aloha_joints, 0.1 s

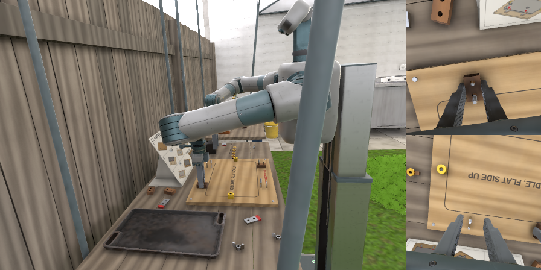R joints 86 61 -99 131 -100 82 -109, 447 -298 933, 0 0 -100, 0 100 0, 42. L joints 80 7 -107 99 77 -74 -85, 494 -61 817, -1 0 -100, 1 -100 0, 31. Torso joints 752. Base. Camera 253 1014 1372, 19 -94 -27, -98 -18 -8
[1.391, 0.126, -1.874, 1.726, 1.340, -1.284, -1.476, 0.24, 1.499, 1.070, -1.720, 2.292, -1.742, 1.432, -1.908, 0.33, 0.752, 0.000, 0.000, 0.000]

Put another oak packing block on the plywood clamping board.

[1.387, 0.131, -1.880, 1.742, 1.332, -1.285, -1.462, 0.18, 1.501, 1.070, -1.720, 2.295, -1.742, 1.433, -1.905, 0.33, 0.751, 0.000, 0.000, 0.000]
